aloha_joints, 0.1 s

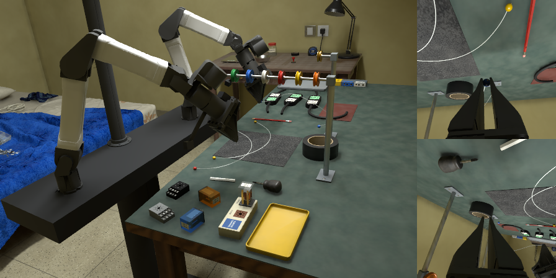R joints 39 18 102 15 79 -23, 429 20 143, 42 59 -69, -88 45 -15, 8. L joints -32 -14 132 33 73 -26, 318 425 123, 55 0 -84, -2 100 -1, 10. Camera 919 -815 576, -52 75 -40, 84 54 -8
[-0.556, -0.243, 2.304, 0.571, 1.281, -0.455, 0.14, 0.681, 0.306, 1.781, 0.262, 1.374, -0.404, 0.11]

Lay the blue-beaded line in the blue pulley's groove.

[-0.556, -0.248, 2.303, 0.574, 1.279, -0.456, 0.09, 0.681, 0.303, 1.783, 0.267, 1.374, -0.404, 0.11]
